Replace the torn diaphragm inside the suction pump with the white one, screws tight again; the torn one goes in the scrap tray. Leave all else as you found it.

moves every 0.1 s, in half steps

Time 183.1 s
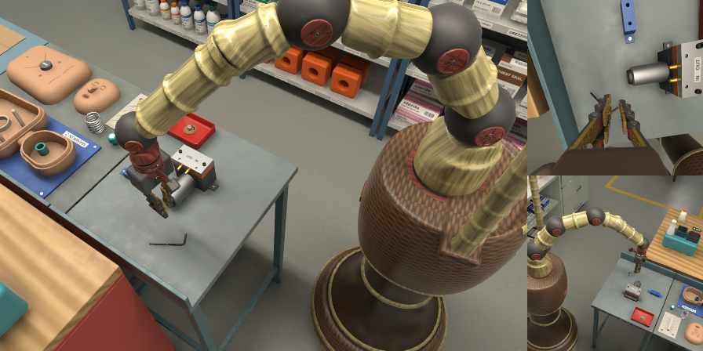C554 R436729387500600500559500581016e521595391

R469542448500422503500
R472540453498430501500
R478534466500446500500
R487530480500466503500
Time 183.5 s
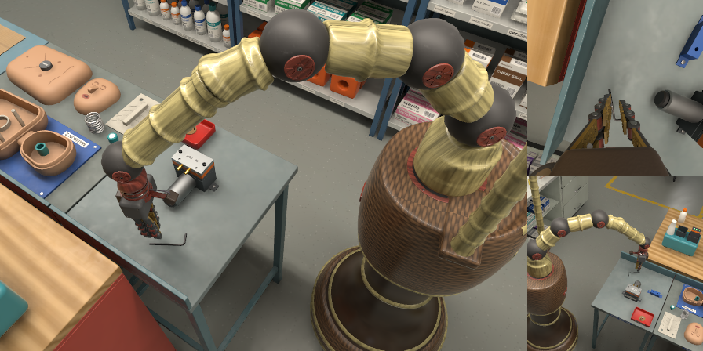C554 R430739377501600500511500599016e514605386

R497526493500484503500
R503518500
R504508502
hold
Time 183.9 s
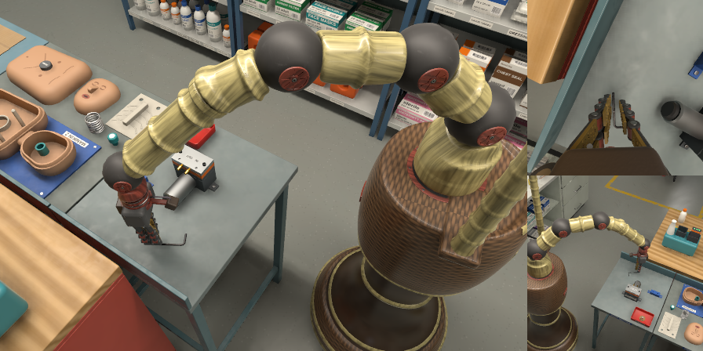C554 R429743375500600500504500600016e513609385

hold
hold
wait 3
R503508497
R503518495
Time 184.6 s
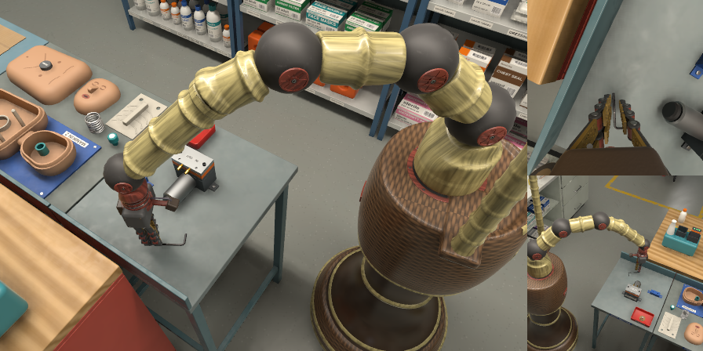C554 R429745375500600500504500600016e513609385

R503522495499500498500
R502516499
R503514500
R503510500
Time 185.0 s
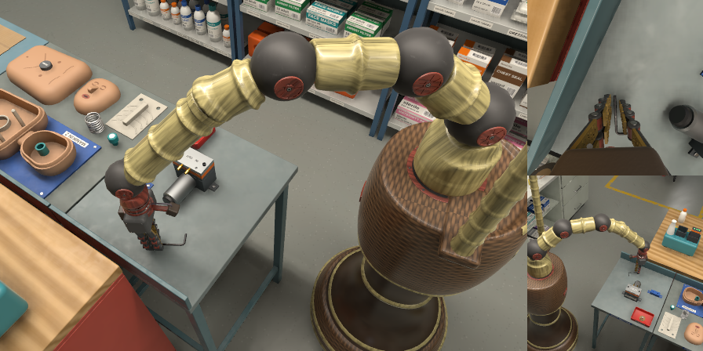C554 R429750374500600500504500600016e511613384

R503510500
R503510500
R503510500500500500492
R503510500500500500492
